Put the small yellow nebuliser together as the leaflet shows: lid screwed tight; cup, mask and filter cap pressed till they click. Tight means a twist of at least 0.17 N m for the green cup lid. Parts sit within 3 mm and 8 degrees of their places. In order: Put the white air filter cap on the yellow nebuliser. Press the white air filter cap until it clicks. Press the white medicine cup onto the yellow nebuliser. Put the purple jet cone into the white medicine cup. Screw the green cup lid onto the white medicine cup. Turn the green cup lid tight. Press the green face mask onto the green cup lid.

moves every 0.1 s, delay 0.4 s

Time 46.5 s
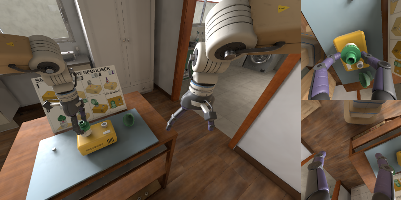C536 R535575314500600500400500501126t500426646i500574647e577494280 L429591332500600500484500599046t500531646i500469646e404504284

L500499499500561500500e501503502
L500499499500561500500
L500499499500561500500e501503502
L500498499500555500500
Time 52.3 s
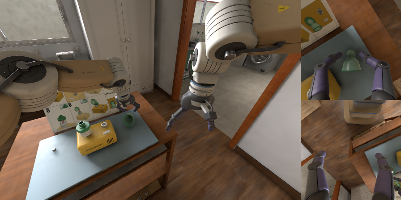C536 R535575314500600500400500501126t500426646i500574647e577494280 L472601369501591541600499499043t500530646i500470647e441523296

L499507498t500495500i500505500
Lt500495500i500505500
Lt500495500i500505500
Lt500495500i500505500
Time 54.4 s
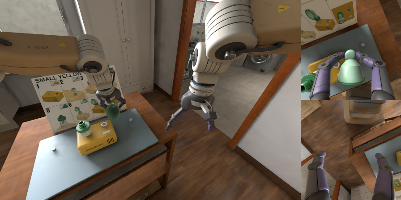C536 R535575314500600500400500501126t500426646i500574647e577494280 L456584355493591541598499518023t500519645i500480646e422507291

L466488467499487500500e481484477
L475497475499490500500e488490484
L485504485499494501500
L494506493t500475488i500538479
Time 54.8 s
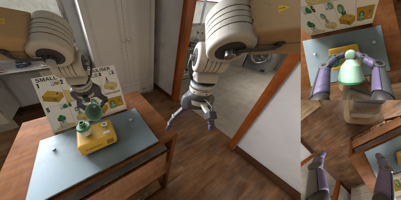C536 R535575314500600500400500501126t500426646i500574647e577494280 L440573341486591539593499536022t500519645i500480646e410495280

L499503497499499500500t500481492i500531486
Lt500487495i500522491
Lt500488496i500520493
Li500521492
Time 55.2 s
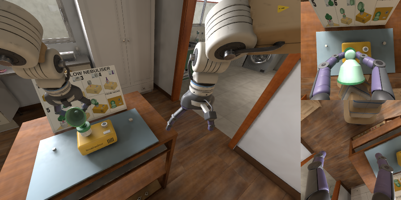C536 R535575315500600500400500501126t500426646i500574647e577494280 L430571332481591537587499549022t500519645i500480646e404491273

Li500520492
hold
hold
L501499499
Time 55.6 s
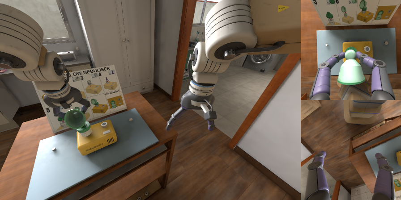C536 R535575314500600500400500501126t500426646i500574647e577494280 L429573331481591536587499549023t500519645i500480646e403491273

hold
L502499499
L501499499
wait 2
L500500499499500500500t500485494i500523491
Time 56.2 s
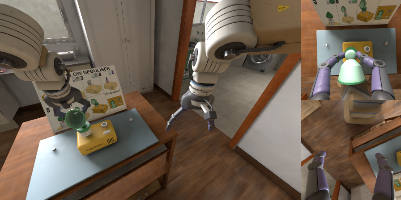C536 R535575314500600500400500501126t500426646i500574647e577494280 L429573331481591536587499549023t500520646i500480646e404491274

L499503500498501499500t500484494
L499506500
L499509499499500499500i500524490
L500510498
L501511499
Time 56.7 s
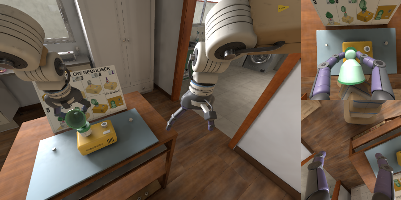C536 R535575314500600500400500501126t500426646i500574647e577494280 L429573331481591536587499549023t500520646i500480646e404491274

L500510499
L500509500
L499511500t500481492i500528488
L499512500t500477490i500532485
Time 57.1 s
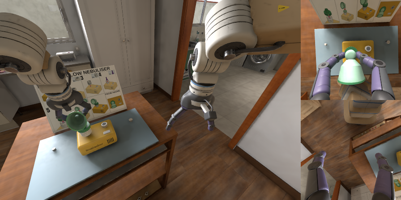C536 R535575314500600500400500501126t500426646i500574647e577494280 L429577331482592534587499549023t500520646i500480646e403494275

Lt500475488i500537481
L499510499t500472486i500540478
Lt500469483i500544474
Lt500468482i500545472
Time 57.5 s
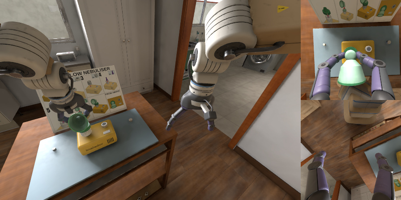C535 R535575315500600500400500501126t500426646i500574647e577494281 L429579332482592535587499549022t500519645i500480645e402495277

L498508499t500468483
L499503498
L500498498
L500496498
L500496498
Lt500470484i500543475
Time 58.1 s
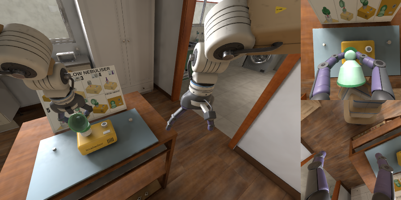C535 R535575315500600500400500501126t500426646i500574647e577494281 L429580332482592535587499549021t500518644i500480645e402495278

L501496498t500469483i500543474
Lt500468482i500545472
hold
Lt500475488i500536481
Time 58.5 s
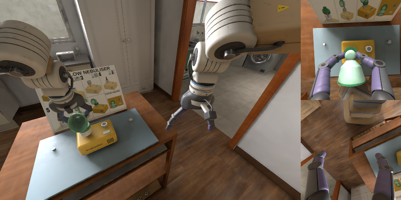C536 R535574314500600500400500501126t500426646i500574647e577494280 L429579331482592534587499549022t500519645i500481645e403495276

Lt500491497i500514496
Lt500501500i500499500
Lt500503500i500497500
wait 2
Lt500501500
hold
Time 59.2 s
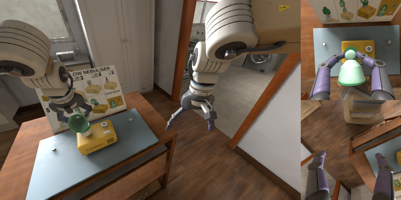C536 R535574314500600500400500501126t500426646i500574647e577494280 L429579331482592534587499549024t500520646i500480646e403495276

L500498498t500506500i500495500
L500492498t500507500i500494500
L500483498i500494501
L500469498
L500459495t500506501i500493501
L497454487t500518501i500482501e501480478
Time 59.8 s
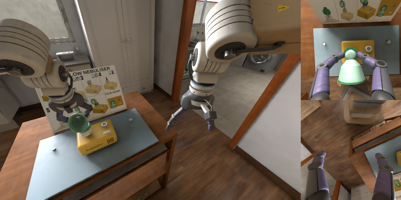C536 R535575314500600500400500501126t500426646i500574647e577494280 L429578331482592534587499549031t500524645i500477646e403494276

L493457477t500518500i500482500e499477470
L489467467e492480465
L486478459e484488465
L486491459e480497472
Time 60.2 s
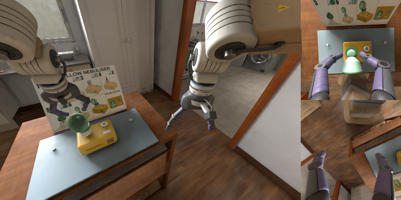C536 R535575314500600500400500501126t500426646i500574647e577494280 L429567331482592534587499549044t500530646i500470646e403490272

L488501464e480502480
L493507476e486504490
L497508487
L499505494
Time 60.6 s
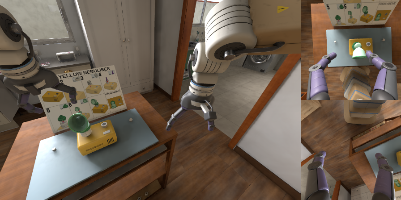C536 R535575314500600500400500501126t500426646i500574647e577494280 L424554319482592535587498549078t500548646i500453647e398482257

hold
L501499498
hold
hold
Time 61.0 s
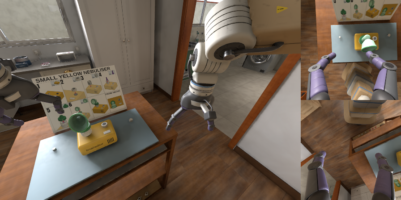C536 R535575315500600500400500501126t500426646i500574647e577494280 L421556309482592535587499549079t500548646i500453646e392484251

hold
hold
hold
hold
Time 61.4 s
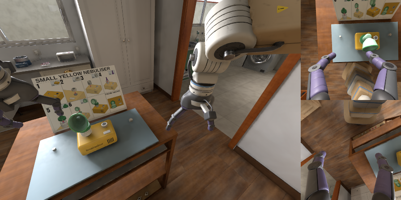C536 R535575315500600500400500501126t500426646i500574647e577494280 L420556308482592534587499549079t500548646i500453646e391484251

hold
hold
hold
hold
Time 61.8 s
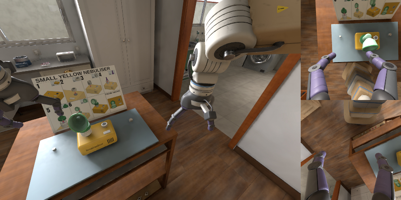C536 R535575315500600500400500501126t500426646i500574647e577494280 L420556308482592534587499549079t500548646i500453646e391484251

done
